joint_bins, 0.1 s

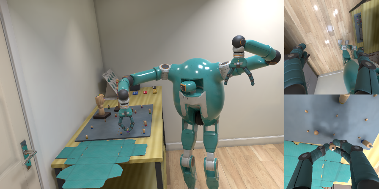R joints 79 61 -67 74 88 -86 -92, 558 -329 911, 0 -1 -100, -52 85 -1, 8, tips 0 -13 145, 12 11 146, -12 13 146. L joints 95 92 -50 107 -65 113 -45, 368 349 1178, 0 0 -100, 0 -100 0, 126, tips 0 75 145, 12 -74 147, -12 -74 147. Torso joints 476. Base. Camera 1920 511 1560, -86 -44 -26, -43 90 -11

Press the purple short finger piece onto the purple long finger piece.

126 140 131 139 132 125 128 0 128 128 128 128 127 128 128 128 128 128 128 128 128 128 128 128 255 128 128 128 128 128 128 128 128 128 128 128 128 128
